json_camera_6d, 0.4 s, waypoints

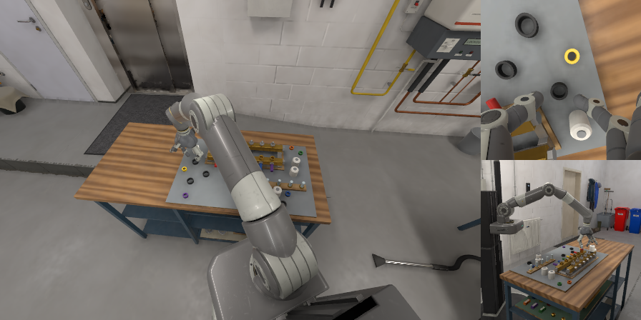R -269 -23 1030, 2 64 76, -87 -37 33, 46, tips 0 -39 176, 30 121 161, 0 30 177, -30 121 161. Base. Head -22 51. Camera 861, 0 -63 -77
{"arm": {"position": [-0.269, -0.023, 1.030], "rotation": [-0.496, 0.669, -0.554, -0.868, -0.371, 0.330], "gripper": 0.046, "thumb": [0.000, -0.039, 0.176], "index": [0.030, 0.121, 0.161], "middle": [0.000, 0.030, 0.177], "ring": [-0.030, 0.121, 0.161]}, "base": [0.000, 0.000, 0.000], "head": [-0.390, 0.886]}

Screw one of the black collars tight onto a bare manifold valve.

{"arm": {"position": [-0.269, -0.023, 1.038], "rotation": [-0.507, 0.669, -0.543, -0.862, -0.382, 0.334], "gripper": 0.049, "thumb": [0.000, -0.037, 0.176], "index": [0.030, 0.126, 0.157], "middle": [0.000, 0.035, 0.178], "ring": [-0.030, 0.126, 0.157]}, "base": [0.000, 0.000, 0.000], "head": [-0.390, 0.886]}
